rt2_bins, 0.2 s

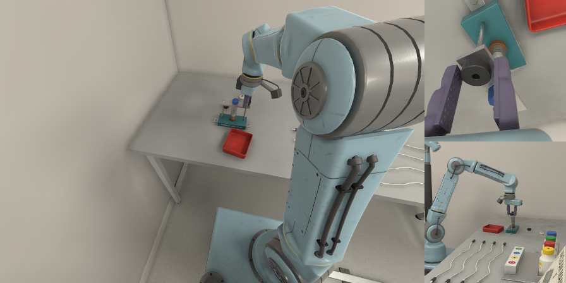R 484 172 125, 0 0 -100, -97 26 0, 33. Camera 13 200 490, 60 12 -79, 20 -98 0

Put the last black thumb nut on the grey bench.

0 130 132 128 128 128 48 139
